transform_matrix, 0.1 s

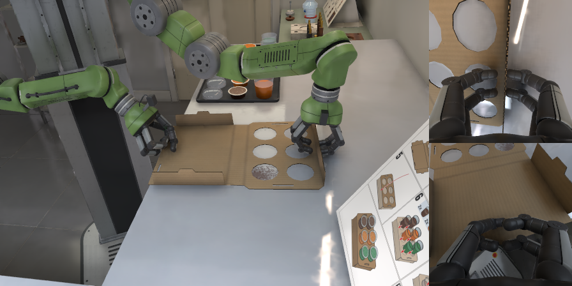R 281 196 10, 47 54 -70, 76 -65 1, 0, tips 3 4 142, 18 11 108, -18 11 108, -18 -11 108. L 434 523 3, -4 -10 -99, 43 90 -10, 11, tips 18 15 132, 18 -12 130, -18 -12 130, -18 16 131. Base. Camera 1064 115 545, -80 20 -56, 30 95 -9
right matrix: 0.450 0.761 0.468 0.281 0.536 -0.649 0.540 0.196 0.715 0.007 -0.699 0.010; gripper: 0.000; thumb: 0.003 0.004 0.142; index: 0.018 0.011 0.108; middle: -0.018 0.011 0.108; ring: -0.018 -0.011 0.108
left matrix: -0.904 0.425 -0.041 0.434 0.427 0.899 -0.095 0.523 -0.003 -0.104 -0.995 0.003; gripper: 0.011; thumb: 0.018 0.015 0.132; index: 0.018 -0.012 0.130; middle: -0.018 -0.012 0.130; ring: -0.018 0.016 0.131
base: 0.000 0.000 0.000

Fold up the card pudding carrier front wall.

right matrix: 0.456 0.762 0.460 0.280 0.540 -0.648 0.537 0.197 0.707 0.004 -0.707 0.001; gripper: 0.011; thumb: -0.001 -0.016 0.150; index: 0.018 0.011 0.109
left matrix: -0.905 0.424 -0.043 0.433 0.426 0.899 -0.101 0.521 -0.004 -0.109 -0.994 0.002; gripper: 0.000; thumb: 0.018 0.010 0.130; ring: -0.018 0.012 0.130
